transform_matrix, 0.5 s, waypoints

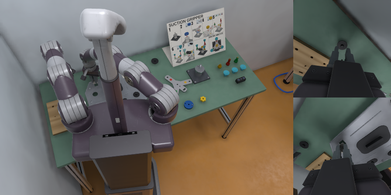R 471 163 104, -1 -1 -100, -27 -96 1, 11. L 527 345 63, -1 -1 -100, 71 -70 0, 24. Base. Camera -483 -50 1365, 53 -6 -85, -12 -99 0
right matrix: 0.962 -0.273 -0.005 0.471 -0.273 -0.962 -0.008 0.163 -0.003 0.009 -1.000 0.104; gripper: 0.011
left matrix: 0.705 0.710 -0.007 0.527 0.710 -0.705 -0.005 0.345 -0.008 -0.001 -1.000 0.063; gripper: 0.024
base: 0.000 0.000 0.000

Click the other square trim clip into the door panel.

right matrix: 0.962 -0.273 -0.003 0.472 -0.273 -0.962 -0.006 0.164 -0.002 0.007 -1.000 0.102; gripper: 0.000
left matrix: 0.705 0.709 0.001 0.527 0.709 -0.705 0.002 0.346 0.002 0.000 -1.000 0.063
